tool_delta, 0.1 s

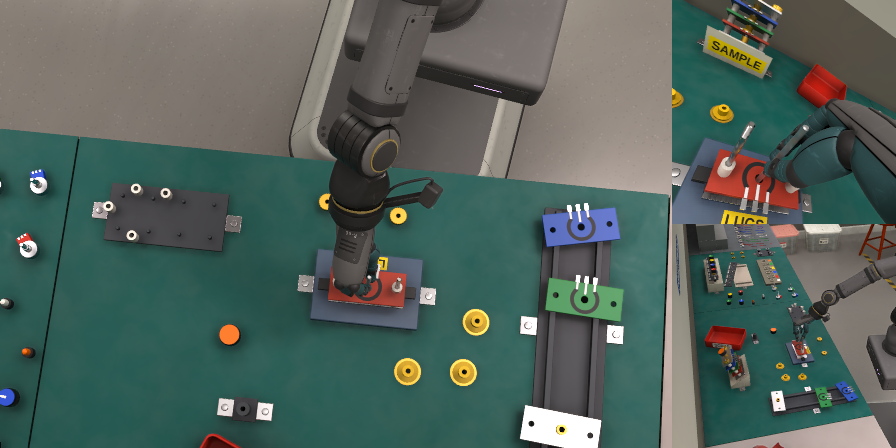R 26 1265 194, 22 96 -15, -44 -4 -90, 0, tips 13 32 105, 14 46 106, 5 37 56. Base. Camera 1344, -1 98 21, 100 1 0

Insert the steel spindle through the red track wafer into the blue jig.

R499499502499500500500t501507498i501493498m500500500
